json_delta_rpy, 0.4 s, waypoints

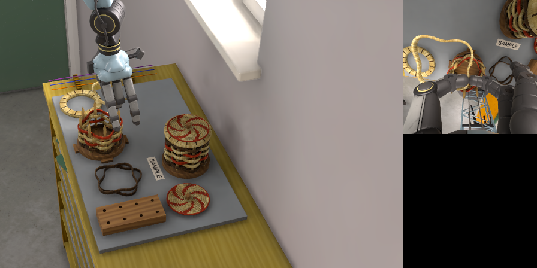R 616 147 165, 1 -3 -100, 4 -100 3, 0, tips 0 -14 158, 30 96 176, 0 7 159, -30 102 174. Base. Camera 119 -1235 1315, 38 66 -65, 89 -45 7

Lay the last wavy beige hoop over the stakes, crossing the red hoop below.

{"arm": {"position": {"x": -63.1, "y": -47.1, "z": 1.2}, "rotation": {"roll": 1.0, "pitch": 0.2, "yaw": -3.7}, "thumb": {"thumb_x": 0.0, "thumb_y": 12.6, "thumb_z": -7.9}, "index": {"index_x": 0.0, "index_y": 0.6, "index_z": -0.4}, "middle": {"middle_x": 0.0, "middle_y": -18.5, "middle_z": -12.8}, "ring": {"ring_x": 0.0, "ring_y": 6.4, "ring_z": -4.4}}}
